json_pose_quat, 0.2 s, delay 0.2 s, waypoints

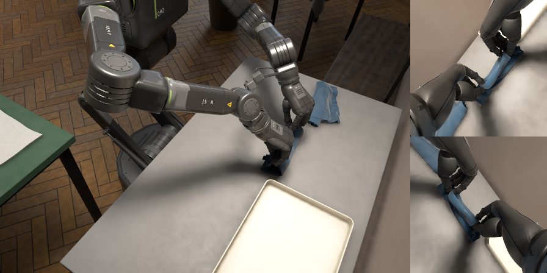R 557 -215 58, 2 1 -100, 93 38 2, 0, tips 17 45 124, 22 58 125, 2 48 125, -12 47 121, -28 50 110. L 563 -87 57, 2 -1 -100, -90 43 -2, 0, tips 18 -45 123, 28 -55 126, 2 -48 125, -12 -47 121, -28 -49 109. Base. Camera 640 -800 767, -30 58 -75, 88 48 1
{"right": {"position": [0.557, -0.215, 0.058], "rotation": [0.006, 0.557, 0.830, 0.008], "gripper": 0.000, "thumb": [0.017, 0.045, 0.124], "index": [0.022, 0.058, 0.125], "middle": [0.002, 0.048, 0.125], "ring": [-0.012, 0.047, 0.121], "little": [-0.028, 0.050, 0.110]}, "left": {"position": [0.563, -0.087, 0.057], "rotation": [0.005, -0.532, 0.847, -0.008], "gripper": 0.000, "thumb": [0.018, -0.045, 0.123], "index": [0.028, -0.055, 0.126], "middle": [0.002, -0.048, 0.125], "ring": [-0.012, -0.047, 0.121], "little": [-0.028, -0.049, 0.109]}, "base": [0.000, 0.000, 0.000]}

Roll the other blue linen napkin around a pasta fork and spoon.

{"right": {"position": [0.586, -0.212, 0.053], "rotation": [0.002, 0.558, 0.830, 0.001], "gripper": 0.001, "thumb": [0.019, 0.077, 0.106], "index": [0.020, 0.039, 0.117], "middle": [0.005, 0.038, 0.120], "ring": [-0.012, 0.048, 0.121], "little": [-0.028, 0.049, 0.109]}, "left": {"position": [0.592, -0.085, 0.052], "rotation": [0.002, -0.532, 0.847, 0.000], "thumb": [0.020, -0.074, 0.107], "index": [0.019, -0.036, 0.118], "middle": [0.004, -0.039, 0.120], "ring": [-0.012, -0.048, 0.122]}, "base": [0.000, -0.001, 0.000]}
